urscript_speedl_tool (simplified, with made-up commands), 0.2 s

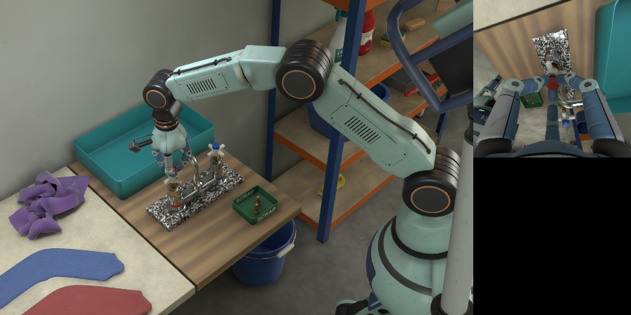R -169 1060 1107, 1 100 0, 2 0 100, 13, tips 0 -13 145, 12 8 145, -14 9 146. Base. Camera 1226, 0 68 74, 100 0 0

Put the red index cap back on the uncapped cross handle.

speedl(in_tool([0.003, -0.001, 0.039, 0.00, 0.00, 0.00]), a=5)
rq_move(174)
set_thumb([0.000, 0.000, 0.000])
set_index([0.000, 0.000, 0.000])
set_middle([0.000, 0.000, 0.000])
set_base([0.000, 0.000, 0.00])
